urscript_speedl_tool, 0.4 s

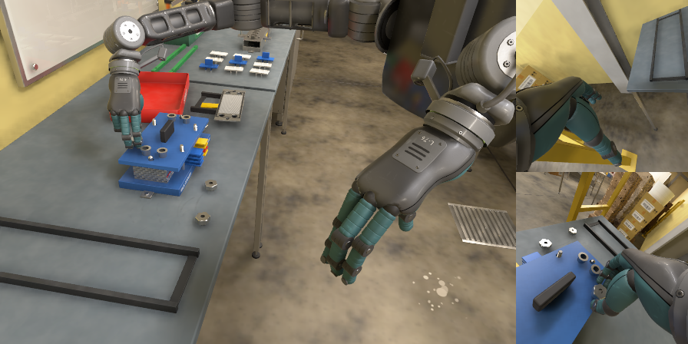R -253 445 775, 1 100 1, 11 1 -99, 32, tips 17 23 124, 24 70 125, 6 70 125, -10 42 57. L 146 304 325, 0 100 0, 85 0 53, 96, tips 15 12 123, 21 -106 124, 4 -106 125, -12 -107 122. Base. Camera 533, 3 56 83, 100 -5 0

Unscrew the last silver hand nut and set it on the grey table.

speedl(in_tool([0.001, 0.000, 0.003, 0.00, 0.02, 1.50]), a=5) # right
rq_move(165) # right
set_thumb([0.000, 0.000, 0.000]) # right
set_index([0.000, 0.000, 0.000]) # right
set_middle([0.000, 0.000, 0.000]) # right
set_ring([0.000, -0.003, 0.014]) # right
speedl(in_tool([0.000, 0.000, 0.000, 0.00, 0.00, 0.00]), a=5) # left
rq_move(0) # left
set_thumb([0.000, 0.000, 0.000]) # left
set_index([0.000, 0.000, 0.000]) # left
set_middle([0.000, 0.000, 0.000]) # left
set_ring([0.000, 0.000, 0.000]) # left
set_base([0.000, 0.000, 0.000])
